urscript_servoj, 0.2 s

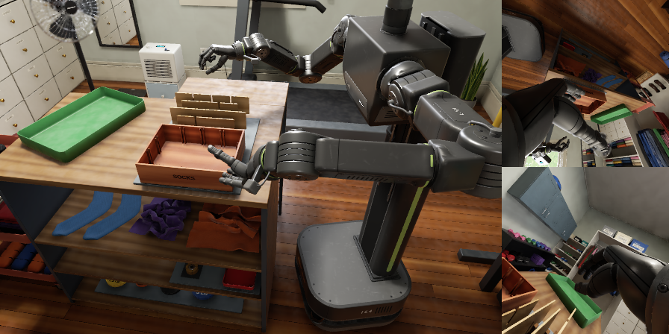R joints 13 42 -4 126 27 -43 29, 563 -242 802, 71 24 -66, 66 6 75, 13, tips 13 26 105, 20 53 106, 5 52 105, -9 34 56, -18 32 50. L joints -17 100 19 101 -43 49 -30, 537 355 866, 80 -60 -1, 18 21 96, 81, tips 13 10 103, 18 -89 104, 3 -90 105, -11 -90 102, -24 -88 86. Torso joints 729. Base. Camera 523 908 1320, -7 -76 -64, -99 11 -2
servoj([0.2280, 0.7377, -0.0653, 2.1979, 0.4679, -0.7448, 0.5110]) # right
rq_move(213) # right
set_thumb([0.013, 0.026, 0.105]) # right
set_index([0.020, 0.053, 0.106]) # right
set_middle([0.005, 0.052, 0.105]) # right
set_ring([-0.009, 0.034, 0.056]) # right
set_little([-0.018, 0.032, 0.050]) # right
servoj([-0.2928, 1.7383, 0.3391, 1.7561, -0.7437, 0.8561, -0.5165]) # left
rq_move(0) # left
set_thumb([0.013, 0.010, 0.103]) # left
set_index([0.018, -0.089, 0.104]) # left
set_middle([0.003, -0.090, 0.105]) # left
set_ring([-0.011, -0.090, 0.102]) # left
set_little([-0.024, -0.088, 0.086]) # left
set_torso([0.729])
set_base([0.000, 0.000, 0.0000])

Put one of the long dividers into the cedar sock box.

servoj([0.2433, 0.8026, -0.1302, 2.1863, 0.4237, -0.7159, 0.4099]) # right
set_index([0.020, 0.052, 0.105]) # right
set_middle([0.005, 0.052, 0.106]) # right
set_little([-0.018, 0.032, 0.051]) # right
servoj([-0.4136, 1.7244, 0.3987, 1.7225, -0.5207, 0.8221, -0.5896]) # left
set_middle([0.003, -0.089, 0.105]) # left
